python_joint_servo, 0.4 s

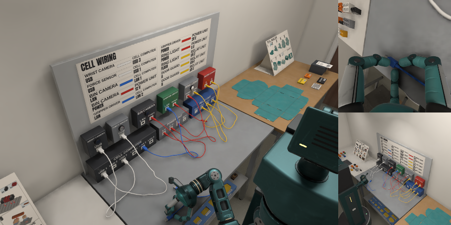R joints 119 10 110 87 -106 118, 112 -352 10, 62 -18 -77, -74 21 -64, 23, tips 0 -20 137, 17 10 137, -17 10 136. Torso joints 536. Base. Camera 510 11 976, -57 -55 -61, -70 72 1
arm.servo_j([2.071, 0.177, 1.918, 1.526, -1.850, 2.066])
arm.gripper.move(0.023)
arm.move_thumb(0.000, -0.020, 0.137)
arm.move_index(0.017, 0.010, 0.137)
arm.move_middle(-0.017, 0.010, 0.136)
torso.move(0.536)
base.move(0.000, 0.000, 0.000)

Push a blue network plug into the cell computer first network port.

arm.servo_j([2.070, 0.172, 1.905, 1.521, -1.848, 2.052])
arm.gripper.move(0.009)
arm.move_thumb(0.000, -0.012, 0.137)
arm.move_index(0.010, 0.006, 0.137)
arm.move_middle(-0.012, 0.007, 0.137)
